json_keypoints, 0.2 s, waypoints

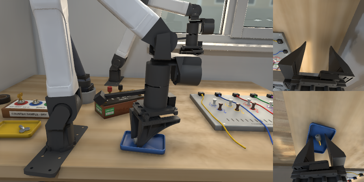R 244 -269 797, -2 4 -100, -46 89 4, 38. L 399 294 892, 4 -4 -100, 2 100 -4, 75. Camera 285 -695 1071, -10 94 -32, 99 12 4
{"right": {"points": [246.5, -273.7, 917.4, 257.9, -295.1, 796.3, 231.0, -243.7, 798.6]}, "left": {"points": [393.5, 298.6, 1011.9, 399.7, 341.6, 890.4, 397.6, 246.7, 893.8]}}

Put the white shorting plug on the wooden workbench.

{"right": {"points": [246.3, -273.6, 917.7, 250.2, -280.4, 797.3, 238.6, -258.2, 798.2]}}
